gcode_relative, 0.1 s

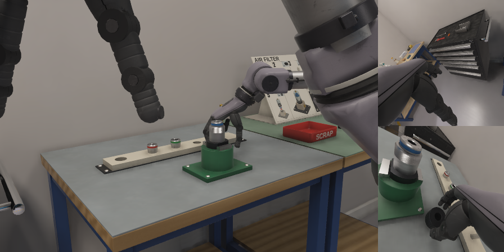R 458 -497 38, 0 0 -100, 100 0 0, 59, tips 15 10 125, 24 84 126, 5 83 125, -11 40 66, -27 38 59. L 560 272 291, 0 0 -100, -100 0 0, 96, tips 15 12 123, 26 -105 124, 5 -106 125, -16 -106 122, -40 -102 103. Base. Camera 450 490 330, 11 -97 -23, -99 -11 -2

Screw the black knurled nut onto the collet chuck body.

T1 G91 G1 X0.0 Y0.0 Z-4.4 A0.0 B0.0 C0.0 S51.7
T1 M100 (thumb) 0.0 2.1 0.0
T1 M100 (index) -0.2 -2.5 0.0
T1 M100 (middle) 0.0 -1.9 0.0
